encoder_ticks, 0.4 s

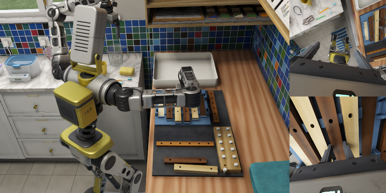R joints 93 58 -103 98 -90 80 6, 453 -297 42, 0 0 -100, 57 -82 0, 33. L joints 156 27 -111 88 147 -105 58, 322 111 427, 0 0 -100, 0 -100 0, 110. Torso joints 403. Base. Camera -727 -1005 1132, 61 52 -60, 62 -78 -6
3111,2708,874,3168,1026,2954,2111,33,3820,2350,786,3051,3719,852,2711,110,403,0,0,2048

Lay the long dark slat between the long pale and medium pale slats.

3123,2711,882,3173,1034,2971,2112,48,3821,2350,786,3052,3719,852,2711,110,403,0,0,2048
